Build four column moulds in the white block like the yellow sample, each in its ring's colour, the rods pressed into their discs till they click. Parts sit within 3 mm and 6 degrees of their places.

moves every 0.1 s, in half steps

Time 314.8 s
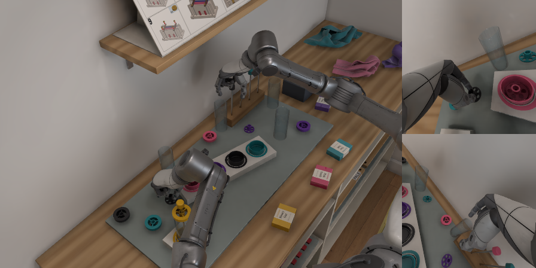C544 R508721527500600500406500533043t512510634i517591635m507547580r489543571e605720516 L454757444500600500594500466002t516464634i518438635m507452570r489455561e475719346

Lt501487496r500498499
L504496499t501487496
L511486506500502500500t501487496
L522472515500506500500t501487496
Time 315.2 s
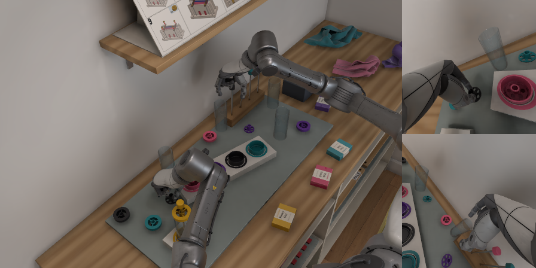C544 R508721527500600500406500533043t512510634i517591635m507547580r489543571e605720516 L455756445500600500594500466003t516464634i518438635m507451568r489453560e475718347

L540468528500508500500t501487496
L556468541500510500500t501487496
L570472552499512501500t501487496
L579476560500514500500t501487496e510488568
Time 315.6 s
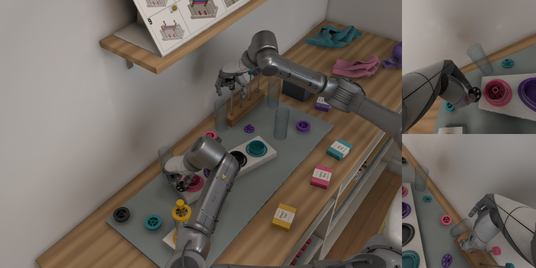C544 R508721527500600500406500533043t512510634i517591635m507547580r489543571e605720516 L465750453500600500591500459003t516464634i518438635m507451568r489453560e476717355

L584478561500514500500
L584480561500514500500
L584484561500514500500
L583486564501514499500
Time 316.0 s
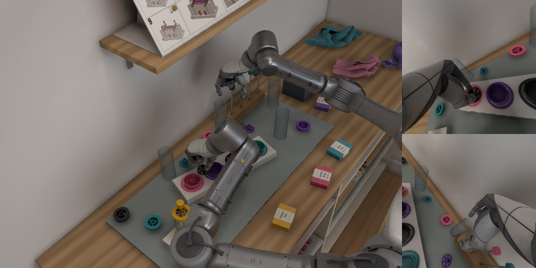C544 R508721527500600500406500533043t512510634i517591635m507547580r489543571e605720516 L483746467500600500586500450003t516464634i518438635m507451568r489453560e479715370

L583490564501514499500e528494576
L584494561500514500500e531494573
L578500555500512500500e531498564
L571508551501512499500e533504560
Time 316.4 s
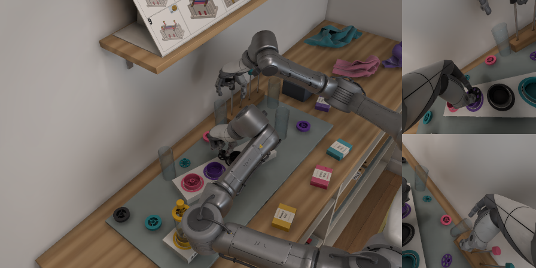C544 R508721527500600500406500533043t512510634i517591635m507547580r489543571e605720516 L501745481500600499581500441003t516464634i518438635m507451568r489453560e486714386

L554520539501510499500e526512542
L539528526500508500500
L521528513
L508524503503502500500
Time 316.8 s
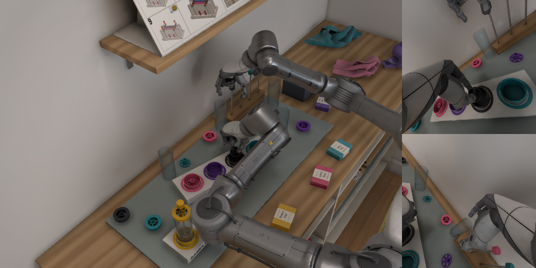C544 R508721527500600500406500533043t512510634i517591635m507547580r489543571e605720516 L510750488500600499577500437003t516464634i518438635m507451568r489453560e490716393

L501516499
L499506496
L500500497
hold
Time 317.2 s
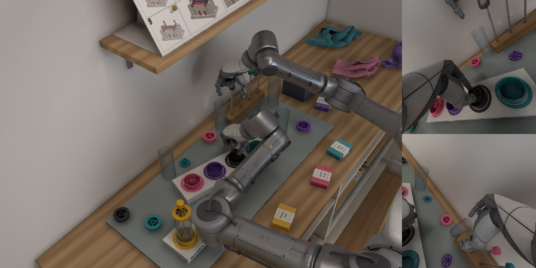C544 R508721527500600500406500533043t512510634i517591635m507547580r489543571e605720516 L510753488500600500577500436003t516464634i518438635m507451568r489453560e490718392

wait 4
L499498496
hold
hold
hold
